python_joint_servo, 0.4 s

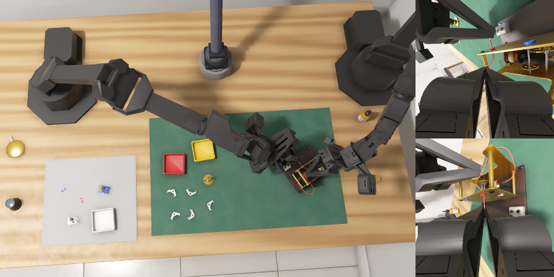R joints 64 51 52 31 32 -156, 324 192 77, 7 77 -63, 37 -61 -70, 0. L joints 24 -2 133 77 32 -32, 373 217 96, 30 -69 -65, -1 68 -73, 0. Camera 530 -54 1071, -27 1 -96, 6 100 0
right.servo_j([1.112, 0.887, 0.906, 0.542, 0.561, -2.721])
right.gripper.move(0.000)
left.servo_j([0.417, -0.028, 2.327, 1.345, 0.555, -0.551])
left.gripper.move(0.000)

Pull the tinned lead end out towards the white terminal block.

left.servo_j([0.384, 0.043, 2.264, 1.345, 0.699, -0.703])
